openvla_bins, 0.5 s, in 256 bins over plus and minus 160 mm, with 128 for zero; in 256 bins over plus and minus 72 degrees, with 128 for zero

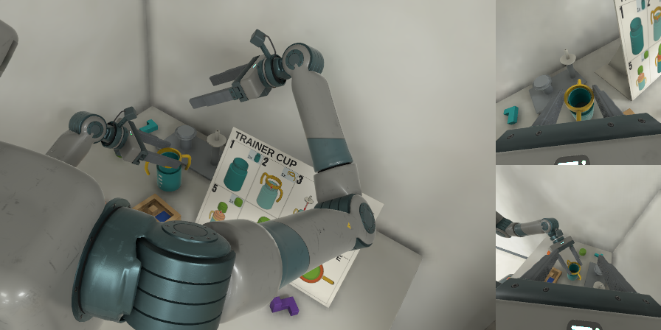R -99 -177 1044, -82 13 55, 37 -61 70, 98. L -220 -30 1240, 63 24 74, 45 67 -60, 70. Base. Camera 986, 12 -71 -69

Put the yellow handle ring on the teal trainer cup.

128 128 128 128 128 128 195 126 138 139 130 132 125 121 128 128 128
